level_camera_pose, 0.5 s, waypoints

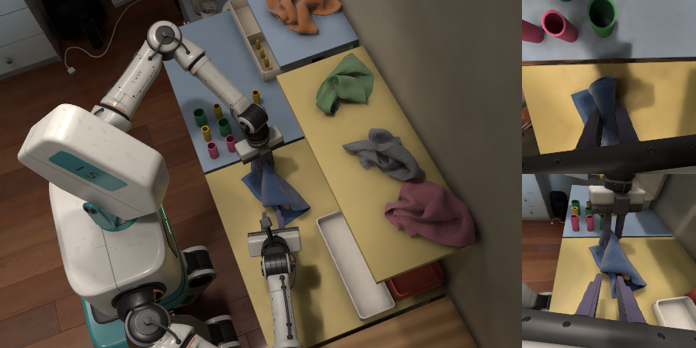R -91 1416 617, -8 64 76, 99 0 10, 28. L -111 1485 793, 5 100 -8, 89 -1 46, 21. Base. Camera 1515, -8 88 47, 100 9 0
R477854404492564576599500510028 L472871448505600492589499546021 B500500500

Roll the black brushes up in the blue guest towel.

R473856406499564577600500501028 L471873448504600492589500546012
